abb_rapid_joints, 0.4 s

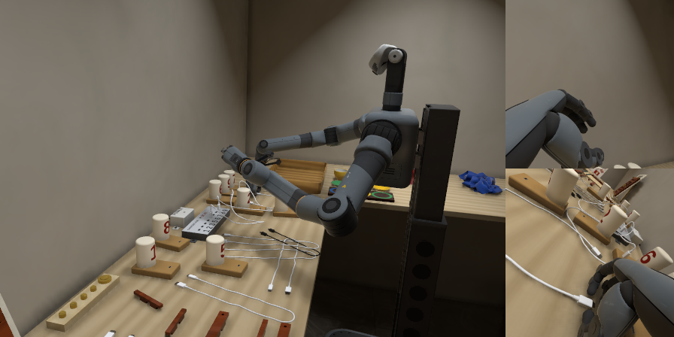R joints 50 50 -53 69 105 -65 -70, 623 -225 -1, 1 -1 -100, 10 99 -1, 11, tips 17 27 108, 26 65 109, 6 44 75, -13 40 67. L joints 13 54 -29 117 22 -3 78, 596 101 258, 32 -87 -37, -83 -7 -56, 34, tips 17 -22 123, 26 -72 124, 6 -72 125, -13 -40 67. Torso joints 695. Base. Camera 49 1438 607, 32 -91 -26, -94 -34 3
T_ROB_R: MoveAbsJ [50.1,49.6,-53.4,68.8,105.2,-64.6,-70.2], vmax, fine, tool0;
T_ROB_R: g_MoveTo 11.5;
T_ROB_R: Set_thumb [17.4,26.6,107.6];
T_ROB_R: Set_index [25.6,65.3,108.9];
T_ROB_R: Set_middle [5.6,43.9,74.9];
T_ROB_R: Set_ring [-13.1,40.4,66.6];
T_ROB_L: MoveAbsJ [13.0,53.6,-29.2,116.9,22.4,-2.6,78.4], vmax, fine, tool0;
T_ROB_L: g_MoveTo 33.9;
T_ROB_L: Set_thumb [16.6,-21.8,123.1];
T_ROB_L: Set_index [25.8,-72.0,124.4];
T_ROB_L: Set_middle [5.6,-72.2,124.5];
T_ROB_L: Set_ring [-13.1,-40.5,66.5];
Set_torso [695.5];
Set_base [0.0,0.0,0.0];

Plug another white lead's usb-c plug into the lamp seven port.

T_ROB_R: MoveAbsJ [49.9,49.4,-53.4,68.5,105.1,-64.4,-70.5], vmax, fine, tool0;
T_ROB_R: g_MoveTo 2.9;
T_ROB_R: Set_thumb [17.4,31.6,107.6];
T_ROB_R: Set_index [25.3,57.0,108.9];
T_ROB_R: Set_middle [5.6,43.3,74.6];
T_ROB_R: Set_ring [-13.2,40.1,66.2];
T_ROB_L: MoveAbsJ [13.1,53.5,-29.3,116.8,22.4,-2.7,78.4], vmax, fine, tool0;
T_ROB_L: g_MoveTo 33.8;
T_ROB_L: Set_thumb [16.7,-21.5,123.2];
T_ROB_L: Set_index [25.4,-72.1,124.3];
T_ROB_L: Set_middle [5.6,-72.3,124.5];
T_ROB_L: Set_ring [-13.3,-40.6,66.0];
